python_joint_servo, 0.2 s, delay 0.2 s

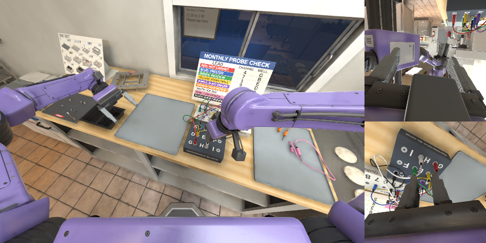R joints 141 49 63 137 -47 -83 84, 366 -114 200, 25 9 -96, -34 94 0, 27. L joints 117 46 44 71 47 -132 105, 477 235 217, -56 -74 -36, 76 -64 13, 94. Torso joints 825. Base. Head 0 52. Camera 126 0 594, 62 0 -78, 0 -100 0
right.servo_j([2.460, 0.859, 1.105, 2.387, -0.823, -1.452, 1.464])
right.gripper.move(0.027)
left.servo_j([2.040, 0.800, 0.763, 1.240, 0.823, -2.299, 1.832])
left.gripper.move(0.094)
torso.move(0.825)
base.move(0.000, 0.000, 0.000)
head.move(-0.001, 0.899)

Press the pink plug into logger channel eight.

right.servo_j([2.470, 0.922, 1.086, 2.399, -0.818, -1.477, 1.429])
left.servo_j([2.031, 0.757, 0.782, 1.212, 0.858, -2.343, 1.851])
head.move(-0.001, 0.897)
